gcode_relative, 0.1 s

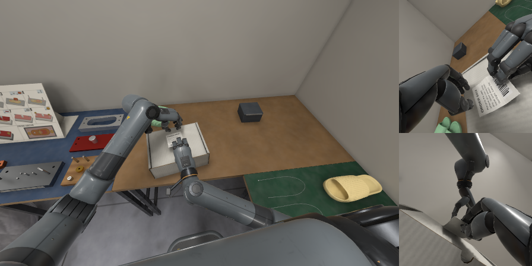R 500 5 957, 88 7 -46, 46 4 89, 0, tips 17 46 122, 24 56 124, 6 58 124, -13 51 119. L 595 14 970, 15 -1 -99, -28 96 -5, 23, tips 17 -27 123, 25 -66 124, 6 -67 124, -14 -67 121. Base. Head -12 50. Camera 125 -16 1476, 63 -13 -77, -21 -98 0

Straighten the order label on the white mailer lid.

T1 G91 G1 X0.0 Y0.0 Z0.0 A0.0 B0.0 C-0.2 S0.0
T2 G91 G1 X0.0 Y0.0 Z0.0 A0.0 B0.0 C0.0 S23.0
